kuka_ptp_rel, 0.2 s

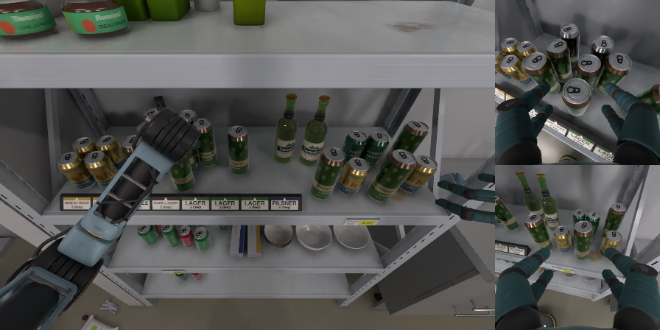R joints -8 23 57 137 68 -95 70, 395 -427 221, 83 18 -53, 20 -98 -1, 76, tips 19 -46 131, 19 46 131, -19 46 131, -19 -46 131. L joints 42 20 -36 116 -2 -111 144, 562 189 201, 69 32 -65, 42 -91 0, 76, tips 19 46 131, 19 -46 131, -19 -46 131, -19 46 131. Torso joints 933. Base. Head 0 45. Camera 134 -2 555, 71 0 -71, 0 -100 0

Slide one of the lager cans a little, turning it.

R: GRIP(76.4)
L: PTP_REL {A1 -1.62, A2 0.11, A3 1.21, A4 -4.17, A5 1.45, A6 4.30, A7 -0.61}
L: GRIP(75.6)
